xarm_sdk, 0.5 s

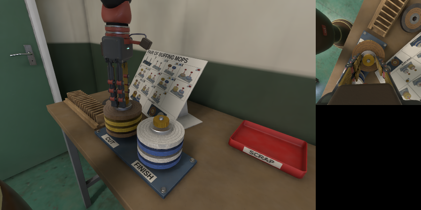R 483 -114 154, 0 0 -100, 100 6 0, 46. Base. Camera 87 -328 344, 87 21 -44, 25 -97 4
arm.set_servo_cartesian([483.1, -113.7, 154.1, -179.9, -0.2, 93.2])
arm.set_gripper_position(296)
base.move(0.0, 0.0, 0.0)

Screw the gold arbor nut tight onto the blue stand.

arm.set_servo_cartesian([482.7, -113.8, 154.7, -179.9, -0.2, 93.2])
arm.set_gripper_position(193)
